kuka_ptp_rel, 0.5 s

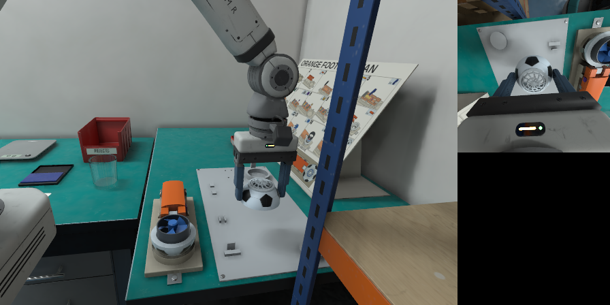R joints 87 32 105 0 42 -87, 87 -524 108, 0 -1 -100, -1 100 -1, 79. Torso joints 496. Base. Camera -334 -360 359, 91 -20 -36, -20 -98 5

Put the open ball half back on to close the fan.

PTP_REL {A1 1.76, A2 -11.25, A3 20.48, A4 0.00, A5 -9.24, A6 -1.75}
GRIP(65.9)
